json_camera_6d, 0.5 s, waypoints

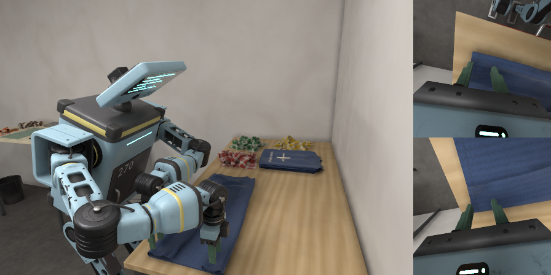R 27 362 798, 5 96 28, 32 -28 90, 40. L -171 351 875, 6 96 29, 33 -29 90, 40. Base. Camera 1448, -5 -96 -29
{"right": {"position": [0.027, 0.362, 0.798], "rotation": [-0.944, -0.043, 0.326, 0.324, -0.285, 0.902], "gripper": 0.040}, "left": {"position": [-0.171, 0.351, 0.875], "rotation": [-0.944, -0.044, 0.328, 0.326, -0.290, 0.900], "gripper": 0.040}, "base": [0.000, 0.000, 0.000]}

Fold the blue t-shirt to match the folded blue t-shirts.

{"right": {"position": [0.028, 0.391, 0.804], "rotation": [-0.944, -0.042, 0.326, 0.324, -0.285, 0.902], "gripper": 0.040}, "left": {"position": [-0.169, 0.380, 0.881], "rotation": [-0.946, -0.043, 0.321, 0.319, -0.283, 0.905], "gripper": 0.040}, "base": [0.000, 0.000, 0.000]}
